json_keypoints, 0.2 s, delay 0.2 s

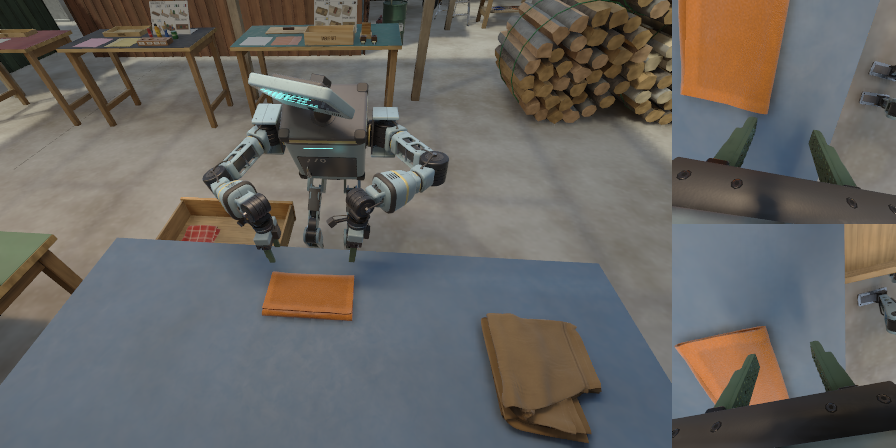R 602 -136 894, 4 10 -99, -100 0 -4, 62. L 591 142 906, 12 -10 -99, -99 2 -12, 63. Base. Camera 1259 178 1736, -69 -9 -72, -9 99 -4
{"right": {"points": [597.1, -148.3, 1013.1, 642.6, -135.6, 895.3, 560.4, -135.9, 892.3]}, "left": {"points": [576.9, 154.5, 1024.3, 549.9, 143.1, 900.6, 632.7, 141.9, 910.8]}, "base": [0.0, 0.0, 0.000]}

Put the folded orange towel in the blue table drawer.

{"right": {"points": [645.4, -112.5, 974.8, 687.5, -101.0, 855.2, 602.3, -101.4, 855.5]}, "left": {"points": [641.2, 130.5, 975.3, 601.0, 121.6, 855.1, 684.5, 120.8, 856.3]}, "base": [0.0, -0.2, 0.000]}
